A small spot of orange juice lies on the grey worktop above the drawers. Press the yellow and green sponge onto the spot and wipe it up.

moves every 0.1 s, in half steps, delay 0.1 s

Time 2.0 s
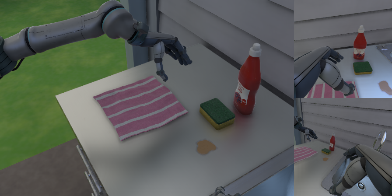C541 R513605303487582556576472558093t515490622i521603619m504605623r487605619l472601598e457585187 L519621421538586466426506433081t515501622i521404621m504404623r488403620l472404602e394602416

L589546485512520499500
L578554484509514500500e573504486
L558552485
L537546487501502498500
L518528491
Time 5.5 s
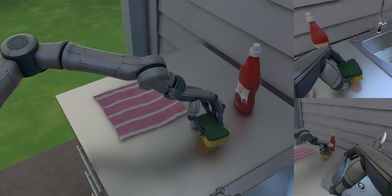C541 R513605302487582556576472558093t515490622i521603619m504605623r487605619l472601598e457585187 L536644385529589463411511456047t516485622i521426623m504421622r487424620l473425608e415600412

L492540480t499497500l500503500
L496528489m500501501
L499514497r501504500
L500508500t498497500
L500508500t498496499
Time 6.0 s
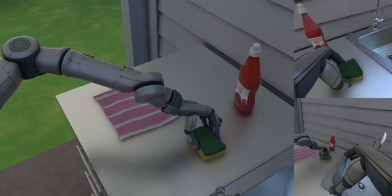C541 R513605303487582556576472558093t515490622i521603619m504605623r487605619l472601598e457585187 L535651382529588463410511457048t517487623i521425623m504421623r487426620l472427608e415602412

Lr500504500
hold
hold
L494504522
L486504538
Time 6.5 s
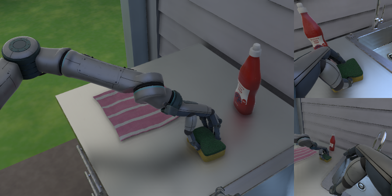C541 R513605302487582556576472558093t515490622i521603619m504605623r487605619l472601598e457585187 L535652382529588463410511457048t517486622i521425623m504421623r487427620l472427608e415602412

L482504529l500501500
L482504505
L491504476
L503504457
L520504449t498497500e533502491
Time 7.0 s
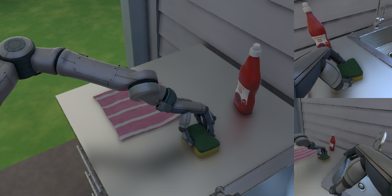C541 R513605303487582556576472558093t515490622i521603619m504605623r487605619l472601598e457585187 L532652383529588463410511457048t517486622i521425623m504422623r487427620l472427608e411602413

L531504457e541502488
L534506481e535494488
L529506505t498496499e525494490
L515504529e505502498
L498504546e488508506
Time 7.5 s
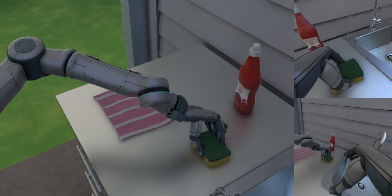C541 R513605302487582556576472558093t515490622i521603619m504605623r487605619l472601598e457585187 L538652378528588463410511457049t517488623i521426623m504422623r487428620l472428608e419601411

L482504551
L468504545
L466504521
L472504498
L489504473
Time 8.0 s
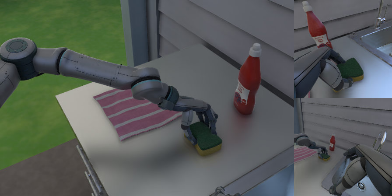C541 R513605303487582556576472558093t515490622i521603619m504605623r487605619l472601598e457585187 L533652387529588463410511457048t518487622i521425623m504422623r487427620l472428608e412603413

L503504457
L519504451
L529506456
L531506477
L524504500
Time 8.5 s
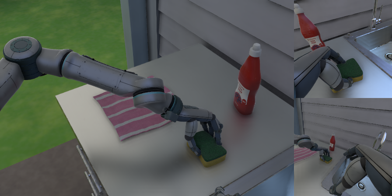C541 R513605302487582556576472558093t515490622i521603619m504605623r487605619l472601598e457585187 L536652377528588463410511457048t517487622i521425623m504422623r487427620l472428608e416602412

L502504523
L486504535
L484504528
hold
hold
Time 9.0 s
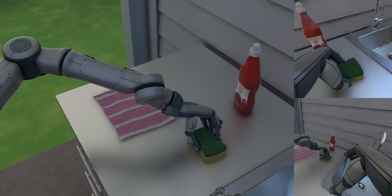C541 R513605303487582556576472558093t515490622i521603619m504605623r487605619l472601598e457585187 L535652381529588463410511457048t518487622i521425623m504422623r487428620l472428608e416602412

hold
L502482510
L505460522
L513450544500494500500
L520452565500488500500
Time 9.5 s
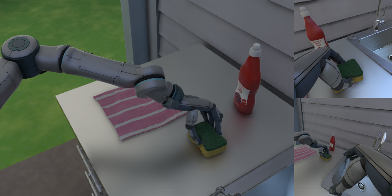C541 R513605303487582556576472558093t515490622i521603619m504605623r487605619l472601598e457585187 L536647385529588463411511456048t517487622i521425623m504422623r487427620l472428608e415601412

L526474581500484500500
L528500586500482500500
L524524571500486500500
L517534552
L510538531e513524500
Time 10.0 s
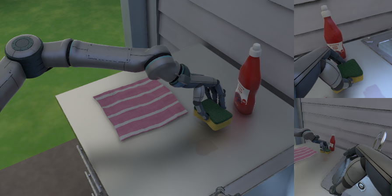C541 R513605303487582556576472558093t515490622i521603619m504605623r487605619l472601598e457585187 L543645404533588466417510445048t517487622i521425623m504422623r487427620l472428608e418600411

L506536520e509520500
L502524510
hold
L500502500500498500500
hold
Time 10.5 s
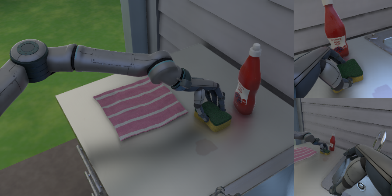C541 R513605303487582556576472558093t515490622i521603619m504605623r487605619l472601598e457585187 L544651408533588467417510445048t517487622i521425623m504422623r487427620l472428608e420603411

hold
hold
hold
Lt498499500i500501500m500499500r500500499l500499500
Lt498506500i500491500m500491500r500490501l500490499
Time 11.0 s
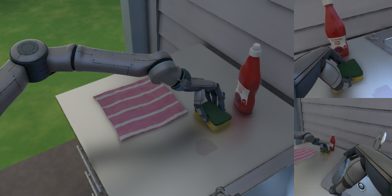C541 R513605303487582556576472558093t515490622i521603619m504605623r487605619l472601598e457585187 L544651408533588467417510444048t517487622i521425623m504422623r487427620l472428608e420603411

Lt498513500i500481499m500484500r500480500l499480495
Lt498514499i500480498m500482500r501482500l500483496
Lt498512499i500485498r501482498l501488496
Lt500505499r500491499l501492497
Lt500501500r500495499
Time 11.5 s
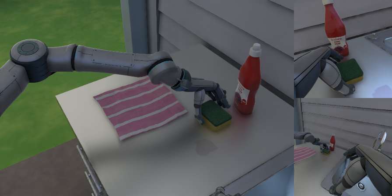C541 R513605303487582556576472558093t515490622i521603619m504605623r487605619l472601598e457585187 L544651408533588467417510444085t515503622i521404621m504403623r488404620l472408603e420603411

hold
L497488501
L496468503
L492448503
L482432500
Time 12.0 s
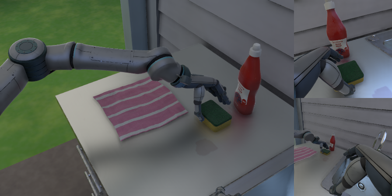C541 R513605303487582556576472558093t515490622i521603619m504605623r487605619l472601598e457585187 L543647408533588467418510444085t515503622i521403621m504402623r488402619l472403601e419602411

L468424494
L448424484
L436432476
L431436472
L439448474
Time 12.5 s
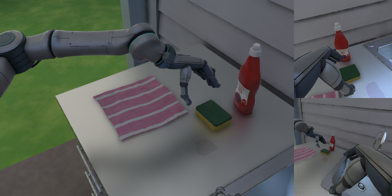C541 R513605303487582556576472558093t515490622i521603619m504605623r487605619l472601598e457585187 L531628405534588467418511444085t515503622i521403621m504402623r488402619l472403601e409598413

L457464479
L475478488
hold
hold
hold
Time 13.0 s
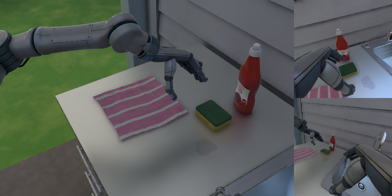C541 R513605303487582556576472558093t515490622i521603619m504605623r487605619l472601598e457585187 L523620401534588467418511444085t515503622i521403621m504402623r488402619l472403601e400598415

hold
hold
hold
hold
hold
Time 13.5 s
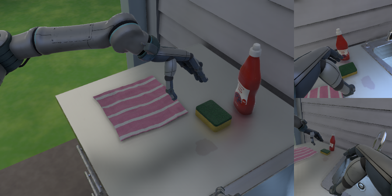C541 R513605303487582556576472558093t515490622i521603619m504605623r487605619l472601598e457585187 L523621401533588467418510444085t515503622i521403621m504402623r488402619l472403601e400598415

hold
hold
hold
hold
hold
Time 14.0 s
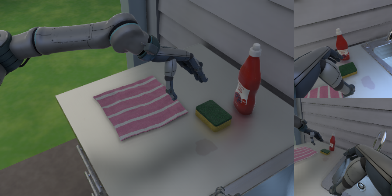C541 R513605303487582556576472558093t515490622i521603619m504605623r487605619l472601598e457585187 L523621401533588467418510444085t515503622i521403621m504402623r488402619l472403601e400598415

hold
hold
hold
hold
hold
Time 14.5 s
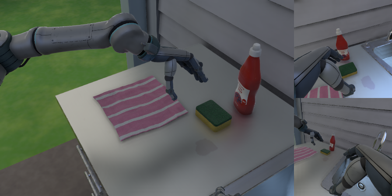C541 R513605303487582556576472558093t515490622i521603619m504605623r487605619l472601598e457585187 L523621401533588467418510444085t515503622i521403621m504402623r488402619l472403601e400598415

done
